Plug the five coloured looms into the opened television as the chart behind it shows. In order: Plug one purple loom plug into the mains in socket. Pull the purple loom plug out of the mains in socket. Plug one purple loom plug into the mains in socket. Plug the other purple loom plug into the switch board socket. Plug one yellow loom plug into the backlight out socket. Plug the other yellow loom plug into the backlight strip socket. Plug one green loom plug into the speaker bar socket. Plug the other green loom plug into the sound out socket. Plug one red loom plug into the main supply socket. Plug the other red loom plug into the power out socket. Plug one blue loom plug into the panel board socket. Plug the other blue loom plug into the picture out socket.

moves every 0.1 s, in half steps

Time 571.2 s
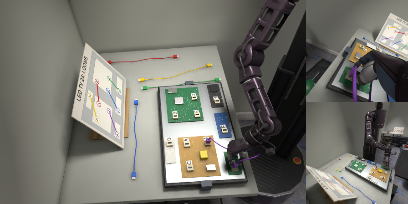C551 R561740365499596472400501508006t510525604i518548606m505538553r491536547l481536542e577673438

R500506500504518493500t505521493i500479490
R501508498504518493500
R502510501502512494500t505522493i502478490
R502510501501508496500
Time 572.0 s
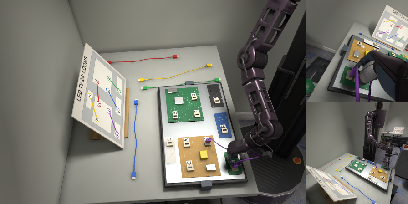C551 R561740365500596473402506521007t510524604i515548606m505538553r491536547l481536542e579672435

R501510498507488504500
R501510498507488504500
R501512498505492504500
hold
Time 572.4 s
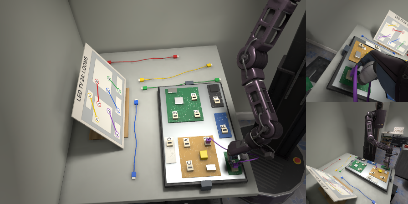C551 R561740365499597477401503514007t509523604i515547606m505538553r491536547l481536542e579672435

R502510501
hold
hold
hold
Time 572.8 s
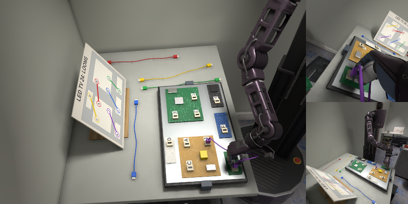C551 R561741365499597477401502513006t509523604i515547605m505538553r491536547l481536542e579672435

hold
R502508499503502503500t507528489i504474486
R503512497505504504500t507530488i504473485
R505514497505504504500
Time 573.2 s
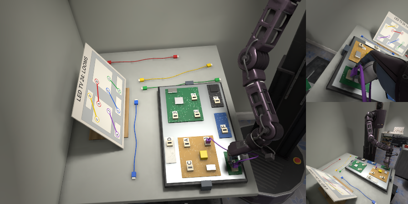C551 R561741365498598478401501515006t508524604i514547605m505538553r491536547l481536542e580672433

R504516499
hold
hold
hold
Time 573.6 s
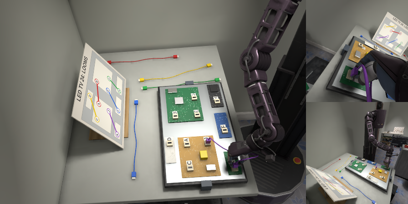C551 R561741365497598479401500516006t508524604i514547605m505538553r491536547l481536542e581672432

R502514499503502503500t508535484i506468480
R502516499505502504500t509537482i507466478
R503516497506502502500
hold
